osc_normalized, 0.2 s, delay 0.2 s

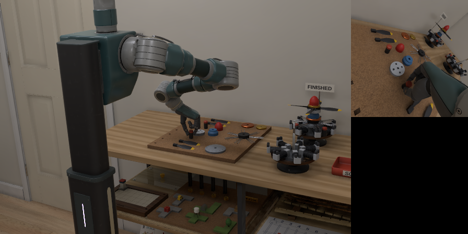R 487 -62 45, 3 1 -100, 56 -83 1, 5, tips 15 32 124, 16 61 125, 6 44 74, -10 40 65, -21 39 59. Base. Camera -1105 -952 695, 82 49 -30, 50 -86 -5

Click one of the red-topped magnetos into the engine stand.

[-0.010, -0.022, 0.100, 0.000, 0.000, 0.000, 1.00, 0.000, 0.000, 0.000, 0.000, 0.000, 0.000, 0.000, 0.002, -0.016, 0.000, 0.000, -0.012, 0.003, -0.001, -0.008, 0.000, 0.000, 0.000]
